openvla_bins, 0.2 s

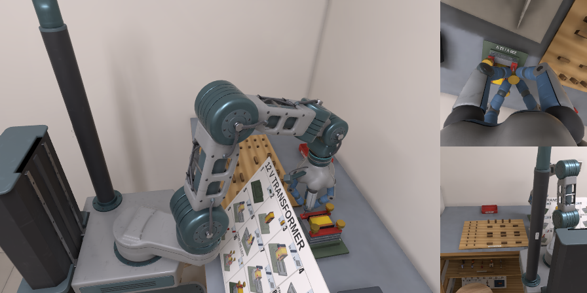R 258 162 843, 1 80 60, 29 -58 76, 21, tips 0 -19 157, 19 0 157, 0 20 157, -20 0 157. Base. Camera 764, 2 -80 -60

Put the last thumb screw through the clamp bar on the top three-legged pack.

128 131 131 128 128 128 9 128 128 128 128 128 128 128 128 128 128 128 128 128 128 128
